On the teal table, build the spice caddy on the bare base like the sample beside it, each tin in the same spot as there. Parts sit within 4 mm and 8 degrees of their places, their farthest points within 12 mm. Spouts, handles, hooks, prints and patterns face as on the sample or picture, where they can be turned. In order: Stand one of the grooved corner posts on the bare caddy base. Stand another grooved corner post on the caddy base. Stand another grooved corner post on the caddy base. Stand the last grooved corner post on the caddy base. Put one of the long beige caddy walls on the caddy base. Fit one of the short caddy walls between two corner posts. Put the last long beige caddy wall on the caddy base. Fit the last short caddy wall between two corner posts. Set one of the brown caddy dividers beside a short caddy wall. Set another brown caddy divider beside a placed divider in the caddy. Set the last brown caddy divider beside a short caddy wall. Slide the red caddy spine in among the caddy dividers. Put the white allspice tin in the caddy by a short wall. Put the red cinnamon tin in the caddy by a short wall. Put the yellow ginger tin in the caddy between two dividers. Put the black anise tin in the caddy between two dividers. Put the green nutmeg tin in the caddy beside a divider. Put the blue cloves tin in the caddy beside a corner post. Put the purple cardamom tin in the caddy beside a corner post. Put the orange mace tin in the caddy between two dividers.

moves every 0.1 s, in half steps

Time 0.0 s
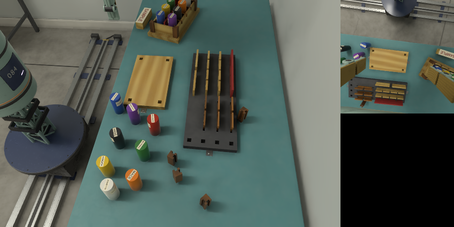C555 R462619445500600500514500599176e370461449

hold
R504504491500498500500
R507510478500494500500
R515522458500488500500
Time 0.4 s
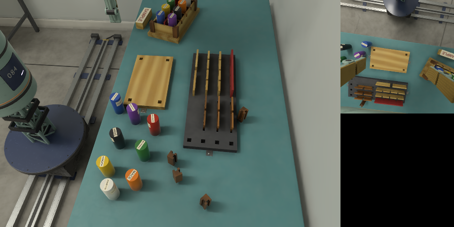C555 R463621442500600500511500599176e371462448

R519530442500482500460
R526538426500478500460
R529542413500474500460
R530546407498472499460
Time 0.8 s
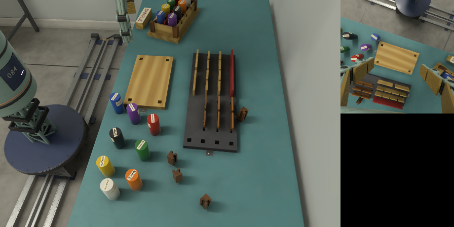C555 R469629426499600501493499600136e380467440

R531546404498472499460
R530546407497474497460
R532546406497474497460
R530546407495472497460
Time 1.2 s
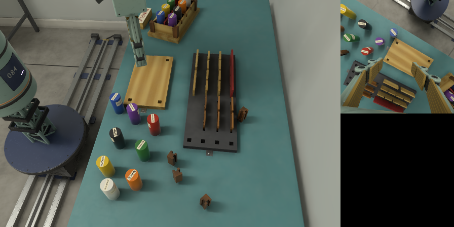C555 R475639406499600502473498596084e390474429

R532546406495472497460
R532546406495472497460
R532546406498472499471
R532546406498472499500
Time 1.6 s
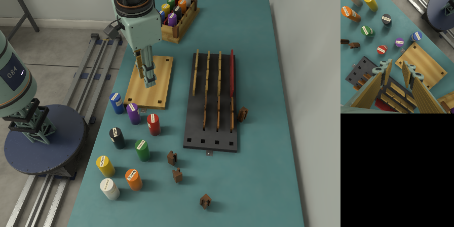C555 R482649386499600502454498588034e400484416

R532548406495472497500
R532546406495472497500
R532546406495472497500
R532546406497474497500
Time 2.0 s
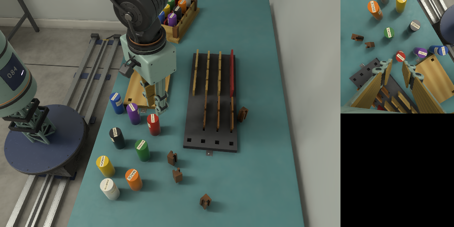C555 R489659366499600502436498577034e408496404

R530546409497474497500
R532546408497472497500
R531546411495472497500
R527540422495476497500
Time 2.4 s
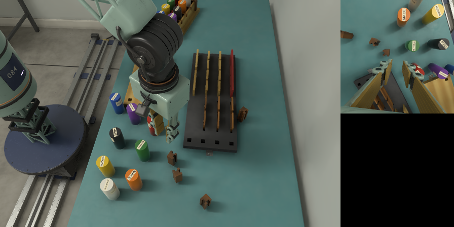C555 R495668347498600502422498562034e414509391

R520530438495482497500
R516522455497488497500
R513516466497490497500
R507510478
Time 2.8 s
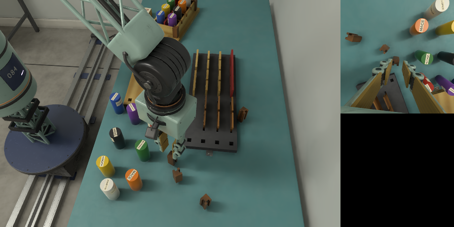C555 R499673338499600502416498555034e417517384

hold
R502498500
R500500502498500499500
hold
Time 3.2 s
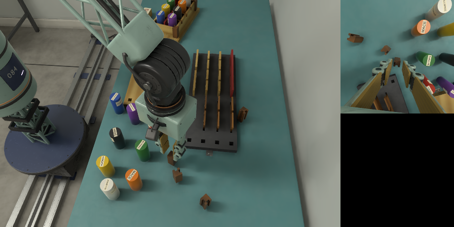C555 R499673337500600500416500555034e417517384

hold
R502506500
R502514501
R502526501
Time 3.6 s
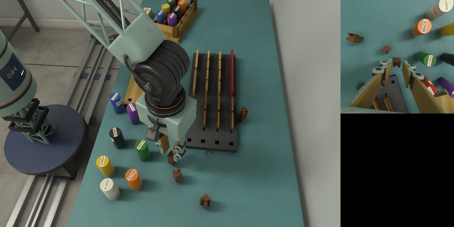C555 R499675337500600500416500555034e418518384

R500534500
R500534500500502500500
R500526500
R500512500
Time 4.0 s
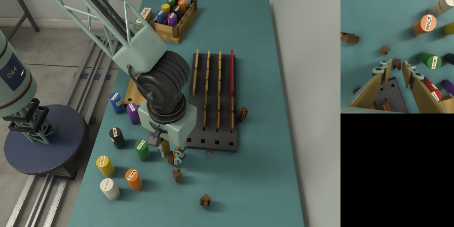C555 R499681337500600500417500556034e420522383

R500504500
hold
R500500500500500500477
hold
hold
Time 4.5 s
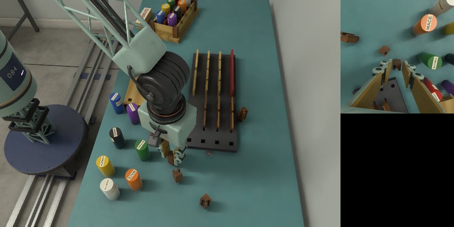C555 R499681337500600500417500556030e420522383

hold
hold
hold
hold
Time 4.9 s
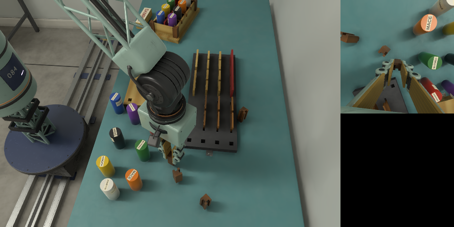C555 R499681337500600500417500556021e420522383

hold
hold
hold
R500484500
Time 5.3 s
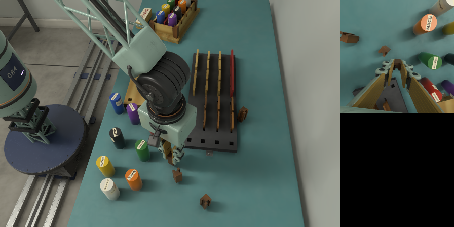C555 R499681337500600500417500556021e420522383

R500466500
R497440505500498500500
R493428512
R477424534500494502500
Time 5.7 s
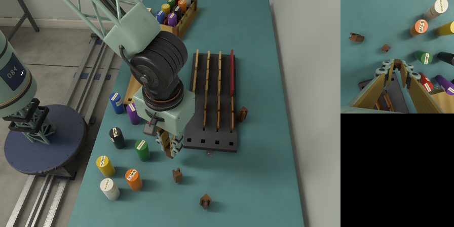C555 R498668339501600500416501554021e416515386

R464432558500488502500
R453448579500484502500
R445462589500482502500
R444474593503482503500
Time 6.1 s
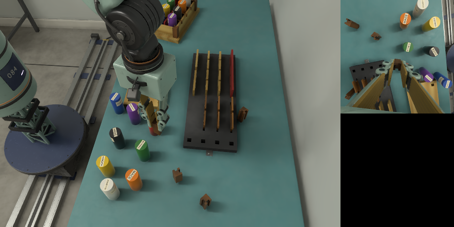C555 R488658356502600498410503544021e407498397

R442480594503482505500
R442486596503480505500
R440490596503480503500
R440494596503480503500
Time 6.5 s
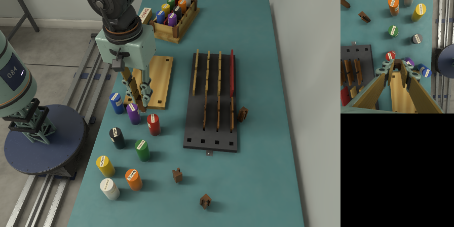C555 R475655376502600498405502531021e399486408

R440500596503480503500
R442510596503480503500
R443522591505482503500
R453544579505484503500
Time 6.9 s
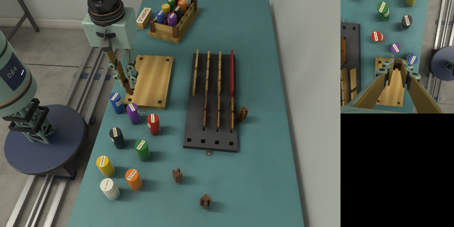C555 R463658396502600498402502517021e394479419

R462562564505488503500
R476574538503492503500
R489572515
R499554502
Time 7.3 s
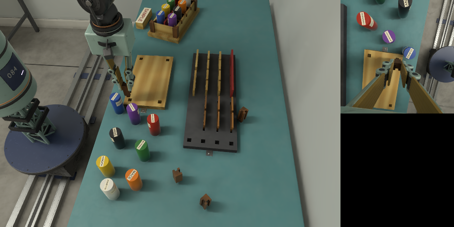C555 R458673403500600500401500512021e401484421

R500534500
R500514500
R500504500
hold
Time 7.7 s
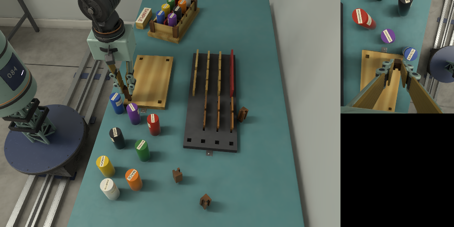C555 R458675403500600500401500512021e404487420

hold
R500502500
R500502498
R500508498
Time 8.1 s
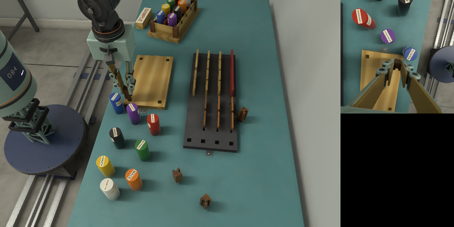C555 R458676403500600500401500512021e404487419

R500512500
R500516500
R500516500
R500520500
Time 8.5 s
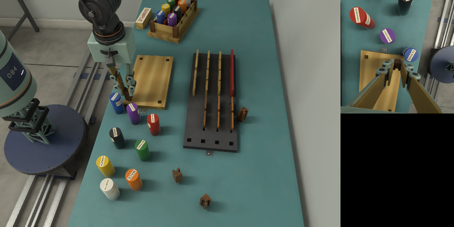C555 R458678403500600500401500512021e406489419

R500522500
R500522500
R500522500
R500524500
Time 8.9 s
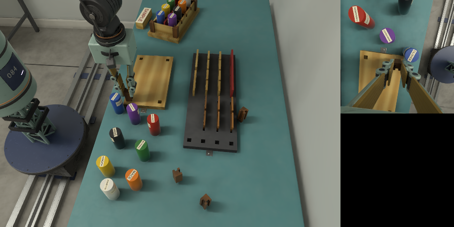C555 R458679403500600500401500512021e407490419

R500524500
hold
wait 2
R498510500
R498504500
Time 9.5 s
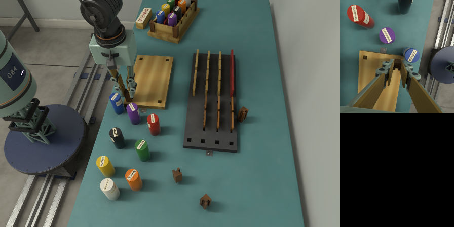C555 R458680403500600500401500512021e407490418

R500500500
R500498500500500500517
hold
hold
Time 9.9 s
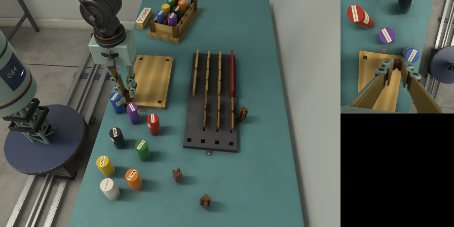C555 R458680403501600500401501512029e407490418

hold
hold
hold
R500486500
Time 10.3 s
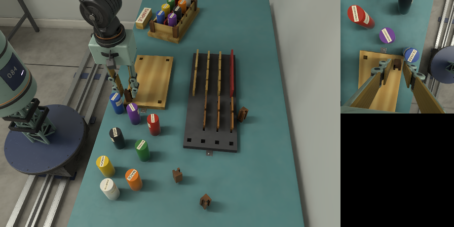C555 R458680403500600500401500512038e407490418

R500470500
R498444500
R501430498500502500500
R509428484500506502500
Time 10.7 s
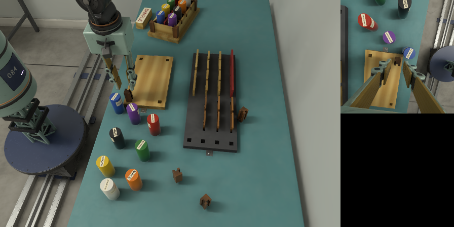C555 R458667402501600500401501513038e400483421

R519440465500512502504
R535462439500522502500
R545480420500530500500
R553498408500534500500
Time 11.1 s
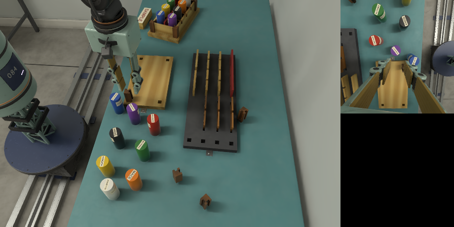C555 R466660389500600500405500530042e397482416

R552508406500534500500
R552514406498534500500
R550520406498534499500
R552522406497534497500
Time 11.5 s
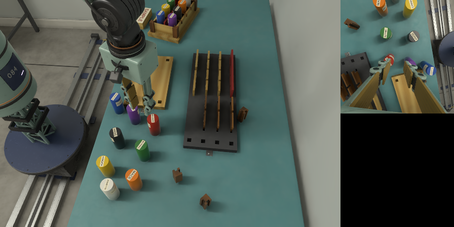C555 R477662369499600501415498553042e403491404

R552522404497534497500
R552524406496534499500
R550524406496534499500
R552524406495534497500
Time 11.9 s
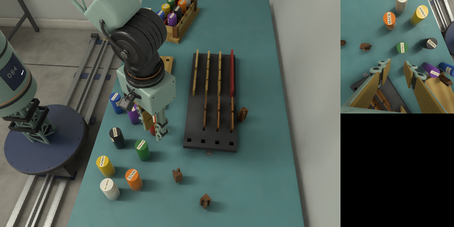C555 R488667349498600501431498573042e410504393

R552524406497534497500
R551522410497532497500
R548522413495530497500
R542520425495526495500
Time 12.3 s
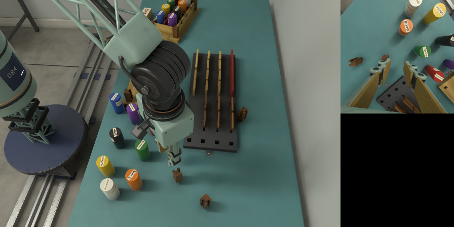C555 R499671331498600502450498586042e416518382

R534518441495522497500
R522510460495514497500
R515508476495508497500
R506504488497504497500
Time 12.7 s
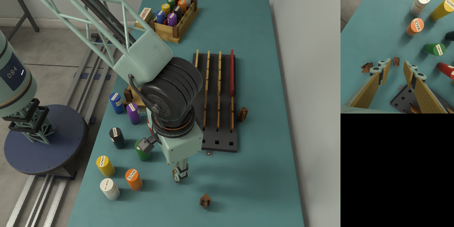C555 R503673323499600501458499591042e419526377

hold
hold
hold
R500512500
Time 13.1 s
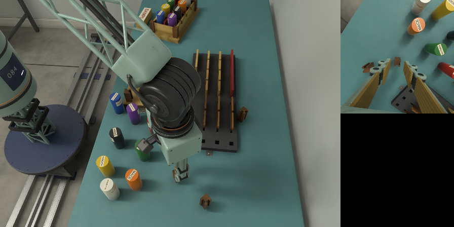C555 R503673323500600500458500591042e419525377

R500524500
R500538500
R500544500
R500538500
